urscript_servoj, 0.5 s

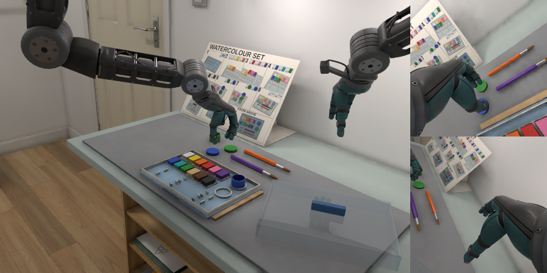R joints 3 84 -66 130 -14 -42 91, 286 -309 179, -1 0 -100, 99 14 -1, 96, tips 15 -12 123, 21 106 124, 4 106 125, -13 107 122. L joints 3 22 -60 97 -10 -49 41, 333 -3 69, 0 1 -100, -88 48 1, 43, tips 15 -18 124, 24 -76 126, 6 -76 125, -10 -40 66. Torso joints 556. Base. Camera -618 -257 507, 87 28 -41, 32 -95 3
servoj([0.0517, 1.4665, -1.1487, 2.2749, -0.2418, -0.7255, 1.5855]) # right
rq_move(0) # right
set_thumb([0.015, -0.012, 0.123]) # right
set_index([0.021, 0.106, 0.124]) # right
set_middle([0.004, 0.106, 0.125]) # right
set_ring([-0.013, 0.107, 0.122]) # right
servoj([0.0459, 0.3915, -1.0498, 1.6994, -0.1779, -0.8592, 0.7178]) # left
rq_move(141) # left
set_thumb([0.015, -0.018, 0.124]) # left
set_index([0.024, -0.076, 0.126]) # left
set_middle([0.006, -0.076, 0.125]) # left
set_ring([-0.010, -0.040, 0.066]) # left
set_torso([0.556])
set_base([0.000, 0.000, 0.0000])

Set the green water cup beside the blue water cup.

servoj([0.0506, 1.4677, -1.1496, 2.2752, -0.2431, -0.7251, 1.5868]) # right
servoj([0.2206, 0.4366, -1.0217, 1.5439, 0.0684, -0.7421, 0.6029]) # left
rq_move(140) # left
set_middle([0.006, -0.077, 0.125]) # left
set_ring([-0.010, -0.040, 0.065]) # left
set_base([0.000, 0.000, -0.0001])
